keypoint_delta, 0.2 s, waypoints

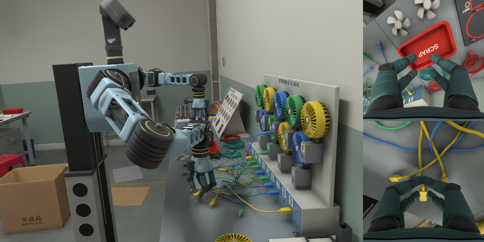R 42 452 892, -1 100 -1, 57 0 -82, 0, tips 18 -8 127, 19 2 125, -19 12 129, -19 -14 129. L 78 325 1383, 0 100 0, 49 0 87, 26, tips 18 21 131, 19 -21 131, -19 -21 131, -19 21 131. Base. Camera 1288, -1 22 98, 100 7 0

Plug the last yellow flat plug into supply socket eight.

R510480459495500497505500507t500522486i500470474m500457466r500543466 L500500500502500504498500496t500500500i500499500m500500500r500500500 B500501500
